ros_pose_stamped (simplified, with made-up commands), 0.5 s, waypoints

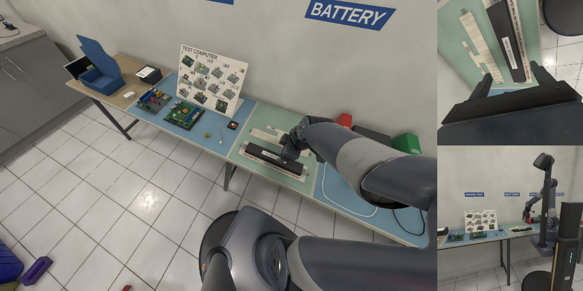R 398 157 958, 26 12 -96, -95 -12 -28, 85. Base. Head 36 58. Camera -4 194 1480, 43 31 -85, 59 -81 0
pose: {position: {x: 0.3975, y: 0.1574, z: 0.9582}, orientation: {x: -0.746, y: 0.649, z: -0.062, w: 0.133}}
gripper: {position: 0.0849}
base: {forward: 0.0000, left: 0.0000, turn_left: 0.000}
head: {pan: 0.630, tilt: 1.012}

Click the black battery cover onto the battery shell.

pose: {position: {x: 0.3880, y: 0.1533, z: 0.9798}, orientation: {x: -0.741, y: 0.645, z: -0.077, w: 0.167}}
